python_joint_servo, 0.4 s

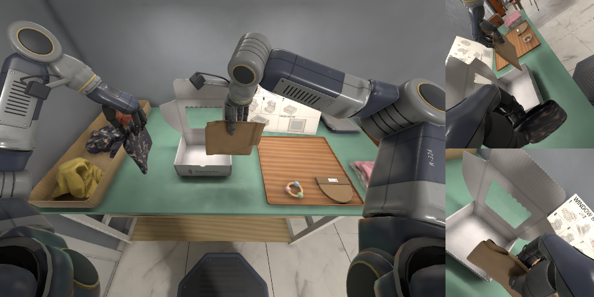R joints 21 104 -76 90 81 -93 65, 487 -26 257, -20 -1 -98, 98 7 -20, 8, tips 16 32 124, 22 55 125, 4 54 125, -13 52 121, -28 53 110. L joints 54 84 -49 80 102 -111 -47, 459 281 273, -3 14 -99, -17 98 14, 17, tips 15 -28 124, 21 -59 126, 5 -60 125, -12 -60 122, -27 -58 109. Torso joints 508. Base. Head 0 49. Camera 113 1 586, 66 0 -75, 0 -100 0
right.servo_j([0.372, 1.822, -1.325, 1.579, 1.415, -1.619, 1.139])
right.gripper.move(0.008)
right.move_thumb(0.016, 0.032, 0.124)
right.move_index(0.022, 0.055, 0.125)
right.move_middle(0.004, 0.054, 0.125)
right.move_ring(-0.013, 0.052, 0.121)
right.move_little(-0.028, 0.053, 0.110)
left.servo_j([0.941, 1.469, -0.862, 1.404, 1.773, -1.937, -0.826])
left.gripper.move(0.017)
left.move_thumb(0.015, -0.028, 0.124)
left.move_index(0.021, -0.059, 0.126)
left.move_middle(0.005, -0.060, 0.125)
left.move_ring(-0.012, -0.060, 0.122)
left.move_little(-0.027, -0.058, 0.109)
torso.move(0.508)
base.move(0.000, 0.000, 0.000)
head.move(0.001, 0.849)

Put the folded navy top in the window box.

right.servo_j([0.040, 1.787, -1.415, 1.206, 1.392, -1.618, 1.109])
right.gripper.move(0.000)
right.move_thumb(0.017, 0.050, 0.118)
right.move_index(0.020, 0.043, 0.119)
right.move_middle(0.005, 0.049, 0.122)
right.move_ring(-0.012, 0.049, 0.119)
right.move_little(-0.027, 0.053, 0.110)
left.servo_j([0.941, 1.469, -0.862, 1.405, 1.774, -1.937, -0.825])
left.gripper.move(0.003)
left.move_thumb(0.014, -0.050, 0.117)
left.move_index(0.020, -0.045, 0.121)
left.move_middle(0.004, -0.054, 0.122)
left.move_ring(-0.012, -0.058, 0.121)
left.move_little(-0.027, -0.056, 0.109)
